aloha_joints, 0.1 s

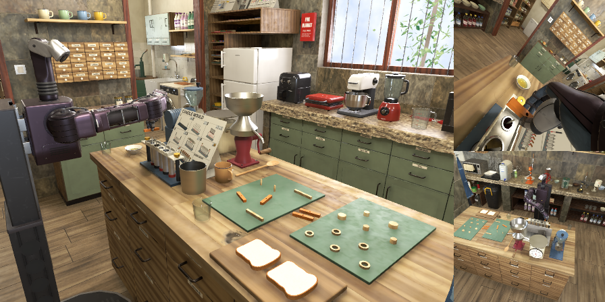R joints 95 2 -92 67 113 -57 -31, 504 179 1111, 0 0 -100, -1 100 0, 10, tips 13 29 104, 19 52 105, 5 51 105, -9 35 47, -18 35 42. Torso joints 752. Base. Camera -87 -1324 1537, 54 77 -33, 82 -58 -1
[1.650, 0.032, -1.605, 1.161, 1.975, -0.998, -0.542, 0.12, 0.013, 0.029, 0.104, 0.019, 0.052, 0.105, 0.005, 0.051, 0.105, -0.009, 0.035, 0.047, -0.018, 0.035, 0.042, 0.752, 0.000, 0.000, 0.000]

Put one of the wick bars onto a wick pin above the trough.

[1.618, 0.018, -1.622, 1.148, 1.975, -0.974, -0.586, 0.00, 0.014, 0.040, 0.100, 0.019, 0.046, 0.103, 0.005, 0.045, 0.102, -0.009, 0.035, 0.047, -0.018, 0.035, 0.042, 0.752, 0.000, 0.000, 0.000]
